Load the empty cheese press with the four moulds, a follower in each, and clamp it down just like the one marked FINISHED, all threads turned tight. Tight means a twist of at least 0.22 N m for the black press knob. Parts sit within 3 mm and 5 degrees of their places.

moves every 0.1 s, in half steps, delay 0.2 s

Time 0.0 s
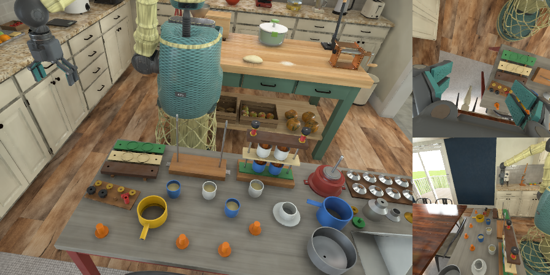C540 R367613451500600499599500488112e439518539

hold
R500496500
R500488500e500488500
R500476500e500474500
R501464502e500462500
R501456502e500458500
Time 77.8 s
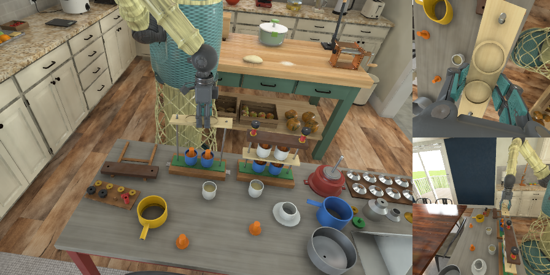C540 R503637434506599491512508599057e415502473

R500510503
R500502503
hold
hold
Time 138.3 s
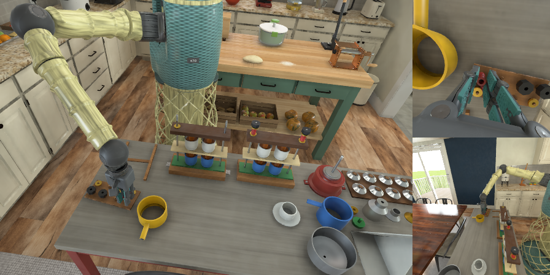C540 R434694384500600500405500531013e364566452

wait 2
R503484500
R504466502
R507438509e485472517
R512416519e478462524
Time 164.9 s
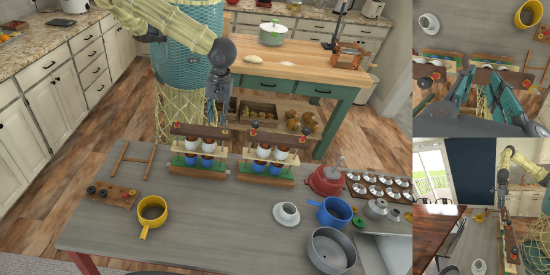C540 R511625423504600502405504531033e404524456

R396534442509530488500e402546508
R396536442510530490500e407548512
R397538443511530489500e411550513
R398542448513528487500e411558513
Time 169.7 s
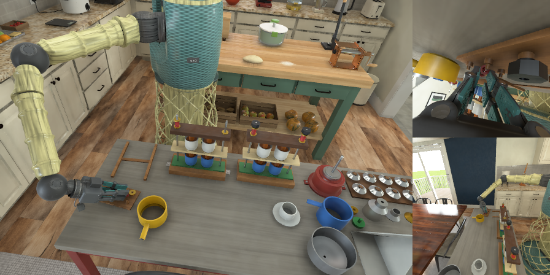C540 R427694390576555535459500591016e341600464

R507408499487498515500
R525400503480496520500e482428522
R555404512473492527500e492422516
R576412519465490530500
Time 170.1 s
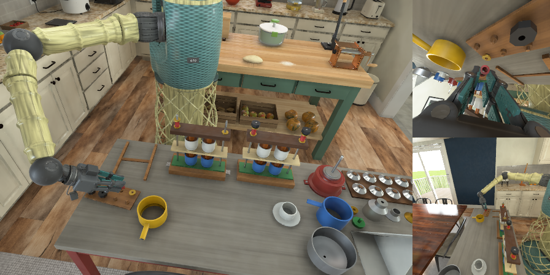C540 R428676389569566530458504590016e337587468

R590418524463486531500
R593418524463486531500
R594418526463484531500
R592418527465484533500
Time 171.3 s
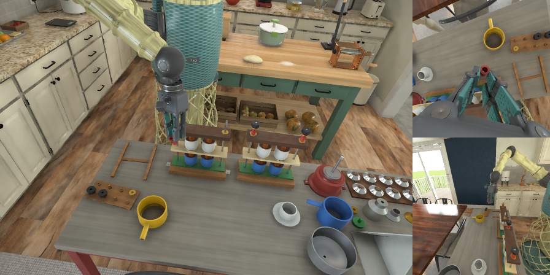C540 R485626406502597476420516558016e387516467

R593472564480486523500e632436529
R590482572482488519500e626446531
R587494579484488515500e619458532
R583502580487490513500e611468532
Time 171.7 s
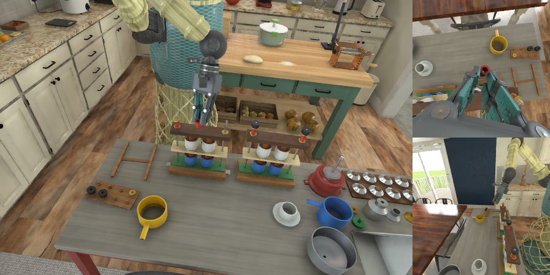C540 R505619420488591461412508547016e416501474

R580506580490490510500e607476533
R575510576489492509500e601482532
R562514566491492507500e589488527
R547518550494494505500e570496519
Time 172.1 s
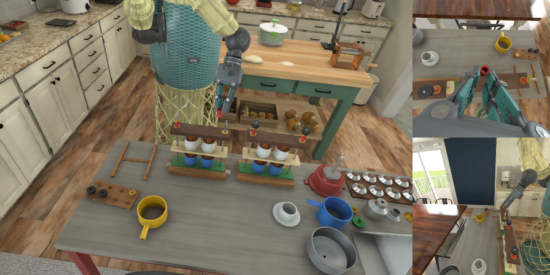C540 R522620436483586452409505540016e440495481

R527518527e543502507
R510518510e522506498
R500512500500500500500e508506497
hold
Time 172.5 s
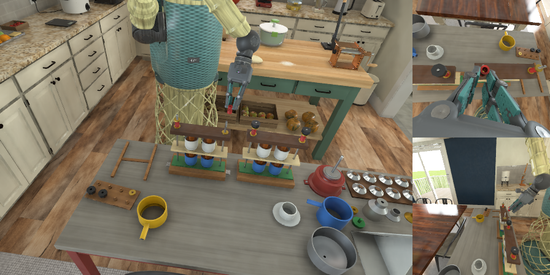C540 R529624443482584449407504538016e450495483

R501500502
hold
hold
hold
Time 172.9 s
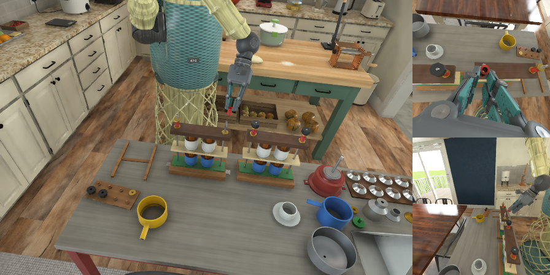C540 R529625444482584448407504538016e451496483

hold
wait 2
R494502489
R490504477
R488508471500498497500
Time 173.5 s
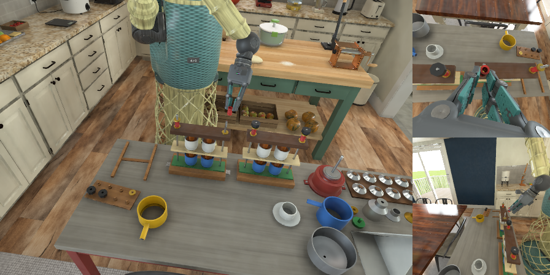C540 R529625443482584448407504538016e451496483

R489512473
R493514485500500497500
R498516497
R500516500
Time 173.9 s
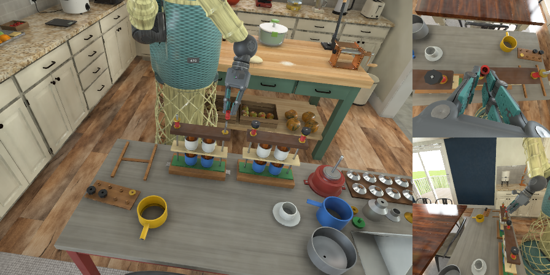C540 R527627438484584449407504537016e448497481

R500516500e507510489
R498520501e509512488
R498526501e513512490
R500528503e514512492
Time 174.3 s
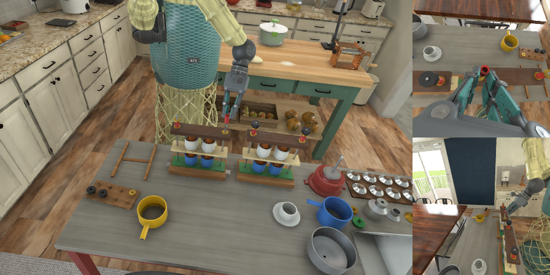C540 R526631437484584449407505537016e450499478

R500528503
R500530500501498504500
R500532500502498506500
R502526499
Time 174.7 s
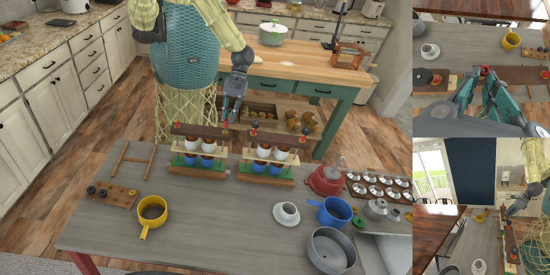C540 R526636438484584448407505537016e452501477

R503520500501500502500
R501510502501500502500
hold
hold
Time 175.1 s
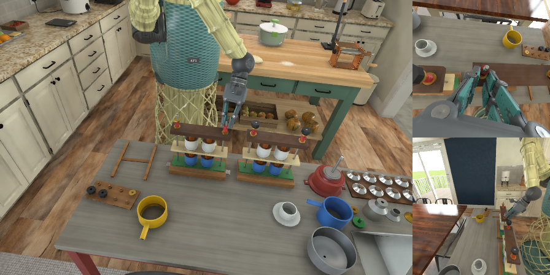C540 R526642437482584450407502536016e457504475

R500500500500500500511
R500500500
hold
hold
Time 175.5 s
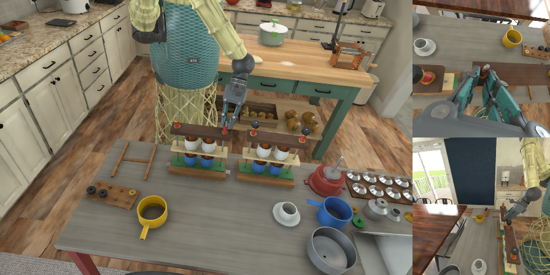C540 R526642437482584450407501536024e457504475

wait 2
R500484500
R500466500e479486506
R498440501e465476514
R497426500e456470522
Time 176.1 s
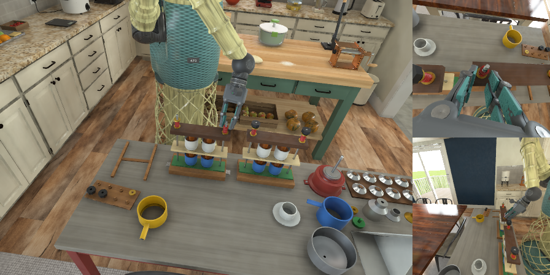C540 R526640437482584450407501536027e455503476

R492430496502500499500e448474518
R478450492506500498500
R449476477510500497500
R420498463510500497500e406506480
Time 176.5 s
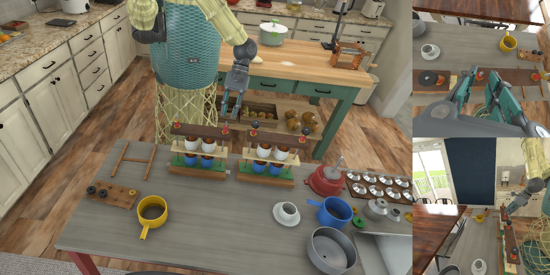C540 R525626437482585450407502536027e444497479

R400510454510500497500e395514476
R393516451509500498505e390518479
R392522453508500497500e392522483
R392526453508500497500e395526486
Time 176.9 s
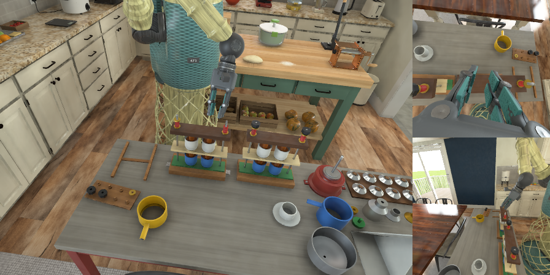C540 R507625429485589457407501536027e422500475

R393530451507500499500e399530488
R393534451507500499500e405534488
R396540452508500497500e409538490
R400546454508502497500e413542489
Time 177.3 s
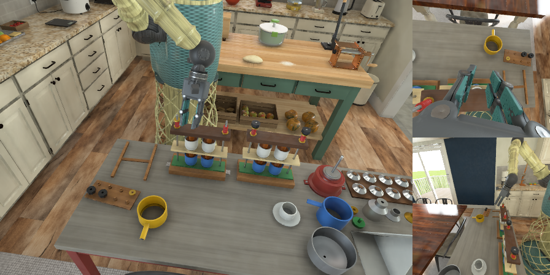C540 R484632419487592462407501536032e400507472

R404556456509502498500e420550486
R410562453509500498500e429554484
R417574456510500497500e438560480
R422584459510500497500e447564475
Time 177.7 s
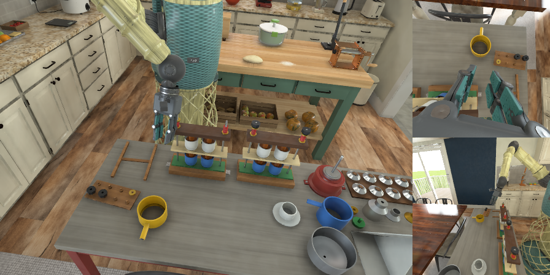C540 R465641410488594468407501537032e386514470

R433592463512500496500e459568471
R444598468513500495500e467572467
R451602473516500495500e473578465
R457602475516500495500e476580466
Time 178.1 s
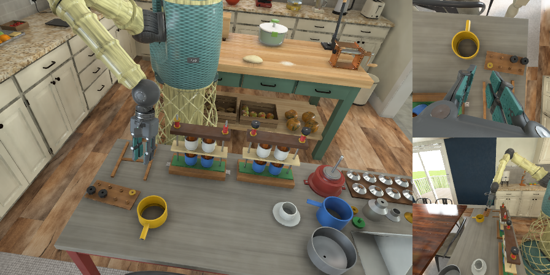C540 R447661400492597478407501536032e372532463

R465588482518500494500e476576473
R473568488519500492500e477568480
R482540494517500492500
R492520499513500495500
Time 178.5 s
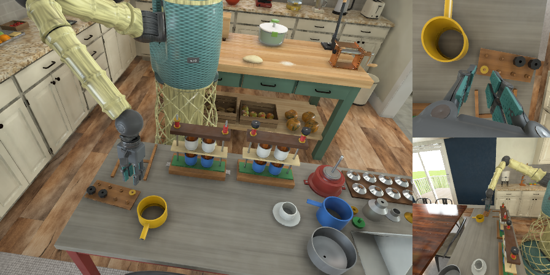C540 R438681395496600491407500536032e367548457

R498506501508500497500
hold
hold
hold
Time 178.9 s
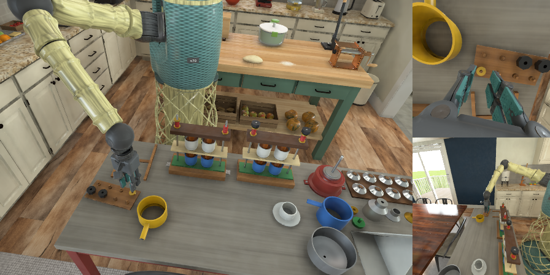C540 R436686395500600500407500537032e365553456

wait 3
R500508500
R500518500
R502534499
R502544499
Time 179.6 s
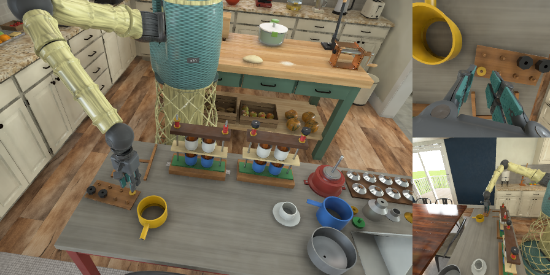C540 R436687395500600500407500537032e366554455

R500544500
R500532500500500500500
R501522502e504516492
R501514502e499514496
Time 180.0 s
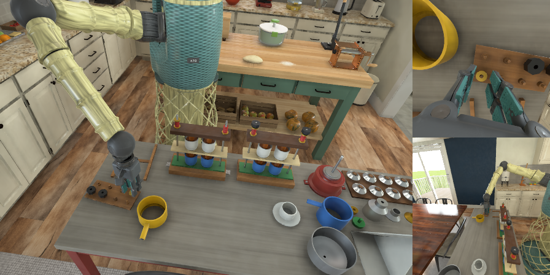C540 R436695394500600500407500537032e368558452

hold
R500502500
R501500502500500500484
R501500502
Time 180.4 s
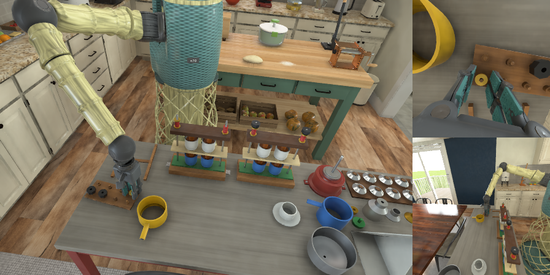C540 R436698394500600500407500536032e368560452

hold
hold
hold
hold
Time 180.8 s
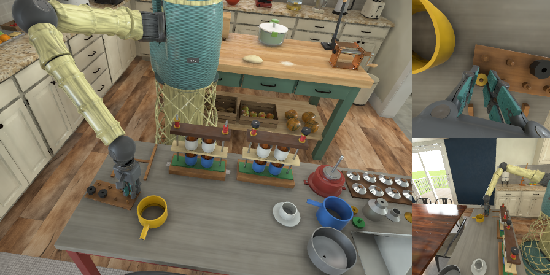C540 R436698394500600500407500536021e368560452

R501482502
R504462502
R515432506
R527410512e494452522
R546398520e502446522
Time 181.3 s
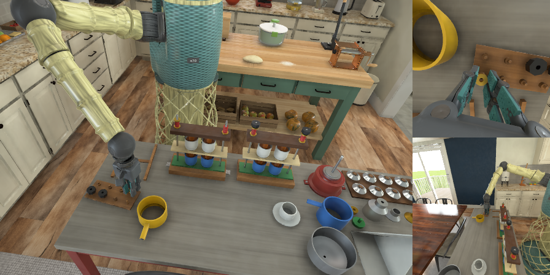C540 R437691395500600500407500536021e367555454

R565400528e515444516
R579404532e530442512
R585412537e537446509
R589418539e545448505
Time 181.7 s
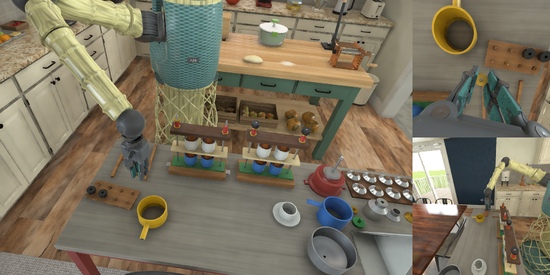C540 R450670400500600499407500537021e370543458

R590422541e546450504
R593426541e551454503
R596430544e554456504
R596432544e556458504
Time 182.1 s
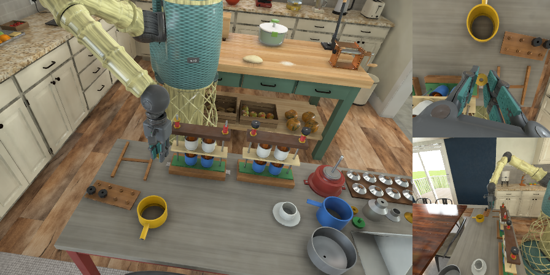C540 R469653409500600500407500537021e380532459

R594436546e559460504
R594438546e561462506
R595438547e563464506
R598442550e566466507
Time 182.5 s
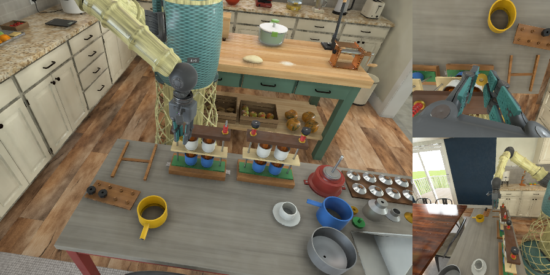C540 R489639419500600500407500537021e393522460

R599446552e570466509
R596458552e572472507
R589472549e569480504
R579488542e566490499
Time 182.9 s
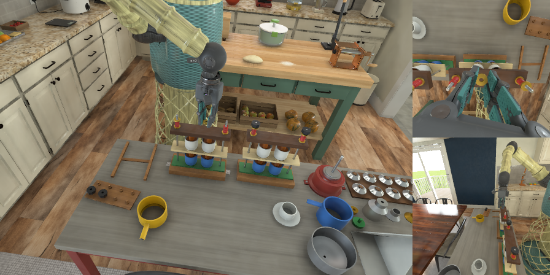C540 R510627429500600500407500537021e409515462

R569500533
R548504523
R530504515
R513502507
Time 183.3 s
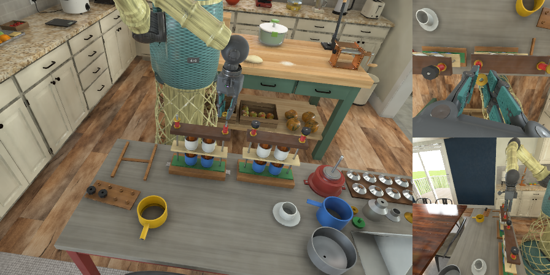C540 R525626437499600500407500537021e422513462

hold
hold
R500500500
hold
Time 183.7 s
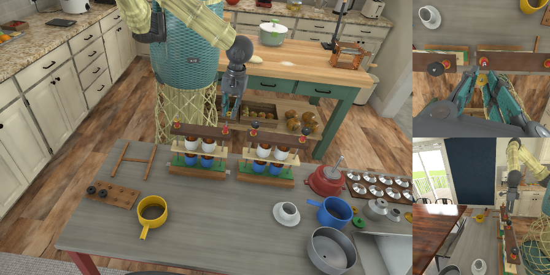C540 R527627438500600500407500537021e423513462

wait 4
R497502490
R491504479
R489508473
R489512473
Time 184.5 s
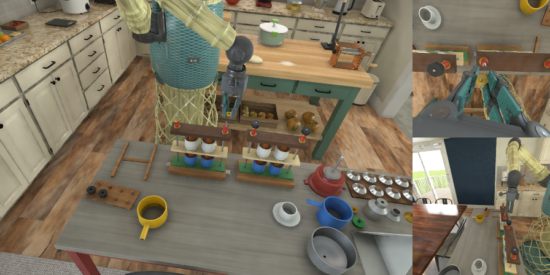C540 R526627436500600500407500537021e422514461

R495514484
R499514496
R501514502498500501500
R501516502
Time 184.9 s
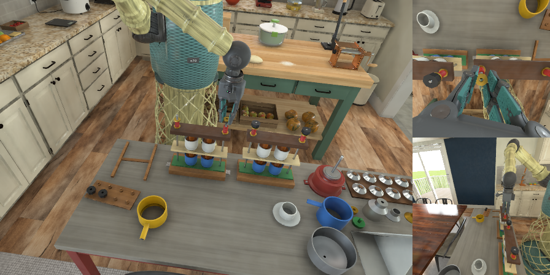C540 R524630432500600500407500537021e422516460

R500520500
R500522500
R500520500
R500516500500500500512
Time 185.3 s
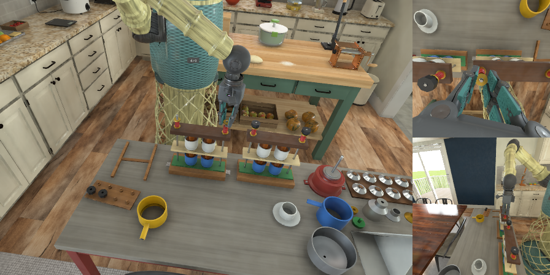C540 R524633432500600500407500537021e423516459

R500508500
hold
R501500502
hold
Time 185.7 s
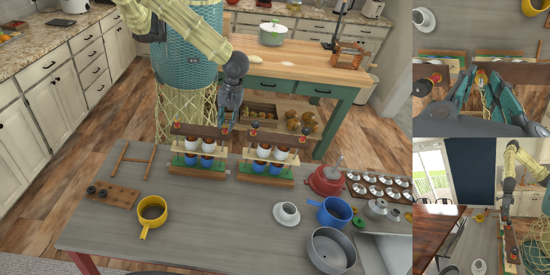C540 R524637432500600500407500537034e425518458

hold
hold
R500486500e490500500
R497470500
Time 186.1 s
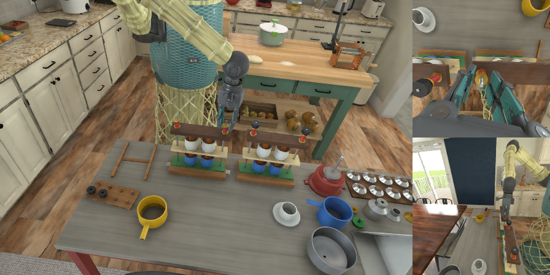C540 R524637432500600500407500537033e425518458

R490460497500502500500
R483460495500504500500
R467474487500508500500
R450492481500512500500
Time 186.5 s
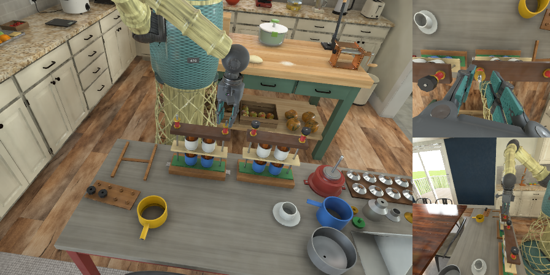C540 R522629431500600499407500538033e420515460

R436502477500514500500
R426506474500518500506e441502506
R413510469500524500500e431504509
R398514463500530500500e427504514
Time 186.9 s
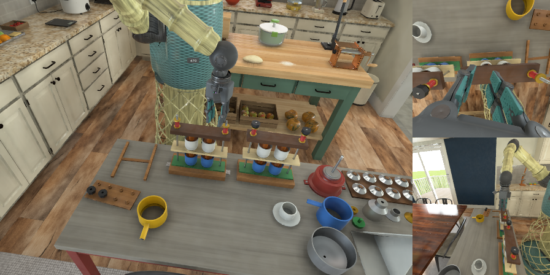C540 R510629426500600499412500548034e410514462

R391518461501534502500e425502518
R391520461501536502500e430504517
R391522461500538500500e434504519
R391524461498540501500e438506521
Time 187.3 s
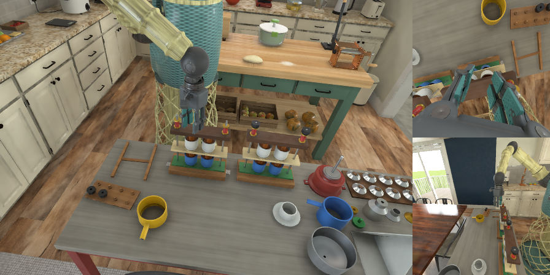C540 R490632419500600500424500565039e397515465

R391526461500540503500e442508520
R392528460501540502500e445510518
R392530460500542500500e448512515
R394534461498542501500e453514514
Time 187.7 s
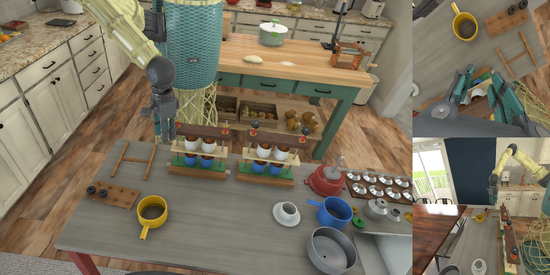C540 R463638410501600500449500586039e380518470

R396540465500542503500e459518509
R399548465500540503500e464520506
R402556465498540501500e469524499
R407564466498538501500e472528494
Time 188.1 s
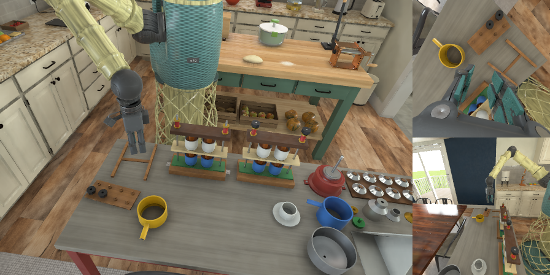C540 R440647402500600500478500598039e370522472

R415574470500536500500
R422582472500534500500
R428584473500532503500
R435580472500528503500e492544476
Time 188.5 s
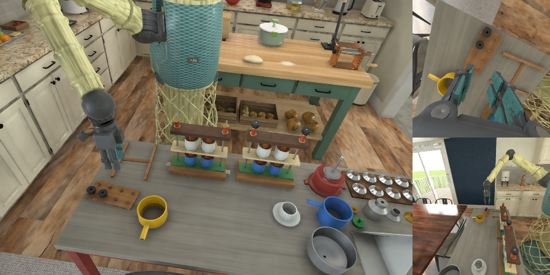C540 R421662395501600500505500600039e364529469

R451570480498522501500e494542477
R467560487500516500500
R487540493498508501500
R498524497498504501500
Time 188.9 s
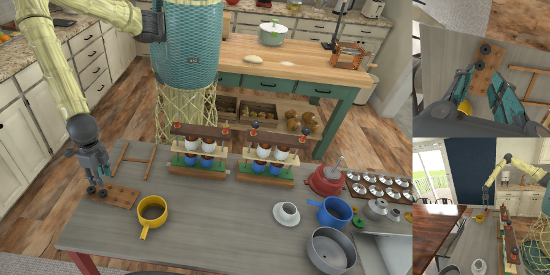C540 R410678390500600501523499597039e363538464

R503510500
hold
hold
hold
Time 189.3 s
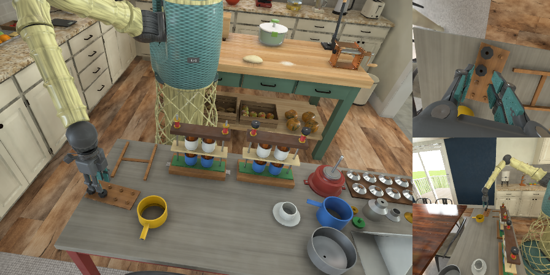C540 R409682390500600500524500597039e364540463

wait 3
R500500500
hold
hold
R501510502
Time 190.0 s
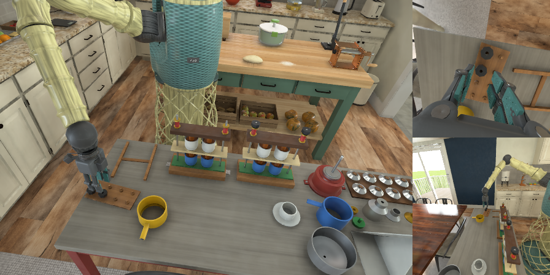C540 R409682390500600500524500597039e365540463

R500522500500502500500
R500540500
R500548500
R498544501
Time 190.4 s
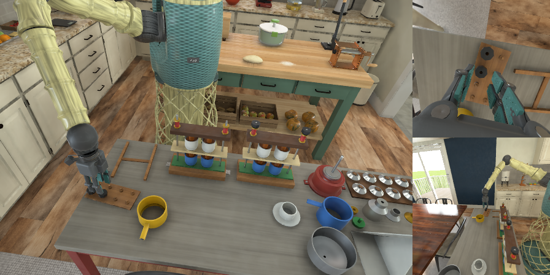C540 R409685390500600500525500597039e365541462

R498532501e501522489
R500522500e499516493
R501516502e502512493
R503508500
